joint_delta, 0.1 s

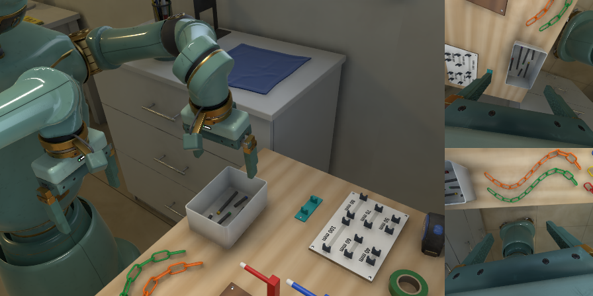R joints 131 34 -92 113 -105 113 -137, 465 -113 947, -1 0 -100, 0 -100 0, 110. L joints 122 8 -88 60 147 -138 10, 626 77 953, 0 17 -99, -100 8 2, 110. Torso joints 153. Camera 924 -395 1402, -43 68 -60, 87 49 -7

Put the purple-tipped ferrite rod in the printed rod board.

R521504512517505507513500 L534514483536519514513500 T477
